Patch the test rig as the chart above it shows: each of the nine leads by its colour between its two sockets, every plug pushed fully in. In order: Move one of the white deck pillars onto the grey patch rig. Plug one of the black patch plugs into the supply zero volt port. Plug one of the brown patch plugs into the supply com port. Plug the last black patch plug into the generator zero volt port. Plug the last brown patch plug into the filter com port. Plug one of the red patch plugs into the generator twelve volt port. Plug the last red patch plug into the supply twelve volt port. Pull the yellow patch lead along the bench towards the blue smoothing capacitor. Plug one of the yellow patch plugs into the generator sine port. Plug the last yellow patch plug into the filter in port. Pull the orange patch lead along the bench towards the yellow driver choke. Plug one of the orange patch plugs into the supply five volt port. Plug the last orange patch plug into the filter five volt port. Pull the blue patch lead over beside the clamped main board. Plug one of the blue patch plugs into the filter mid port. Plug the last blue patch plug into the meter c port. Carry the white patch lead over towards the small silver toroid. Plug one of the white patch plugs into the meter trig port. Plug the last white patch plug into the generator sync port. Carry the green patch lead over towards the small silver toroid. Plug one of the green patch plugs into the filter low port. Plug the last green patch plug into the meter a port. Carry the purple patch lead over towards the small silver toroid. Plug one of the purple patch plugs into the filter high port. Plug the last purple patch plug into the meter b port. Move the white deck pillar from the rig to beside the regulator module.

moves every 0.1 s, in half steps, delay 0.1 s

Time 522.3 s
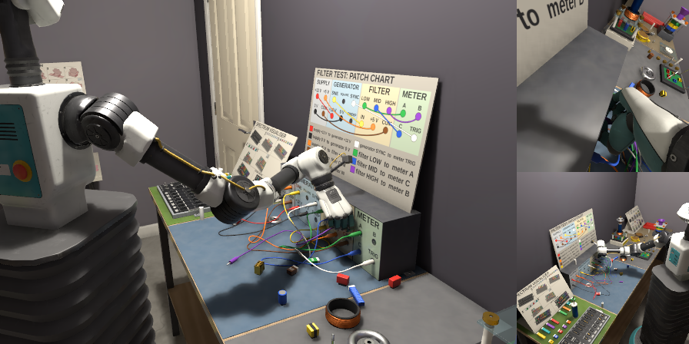C517 R557634517516596524536517408000t515537605i518557608m507545563r490544555l478542550e480589475

hold
R501494504t503509495i502490494
R497496500t501500500i500499500
R496496498t500498500i500502500
Rt500496501i500504500
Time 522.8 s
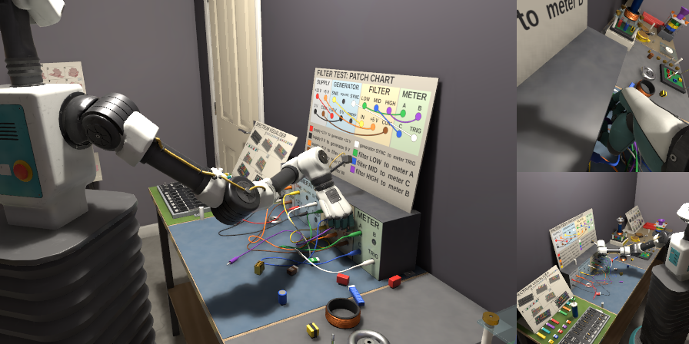C517 R557633517516596524537517409000t515536605i518557608m507545563r490544555l478542550e480590473

R496496501t500493501i499508499m500499503r500499502l500499501
R494494499t502491502i499508499m500499506r500497504l500499503
R492488499499500498500t502496500i499505500r500498504l501498506
R490480497500498500500t503500500i500501500m499500506r500498507l501499504
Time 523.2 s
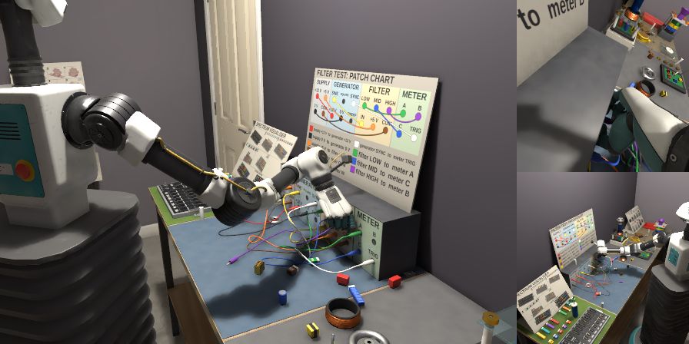C517 R557633517516596524537517409010t515529607i518564608m507544566r490542557l478541551e480590473

R478466501500488503500m499500506l501498504
R466458505497474510500l501499503
R455462513495456514500m500500503r500500502
R451472521493444518500r500500502l501500502
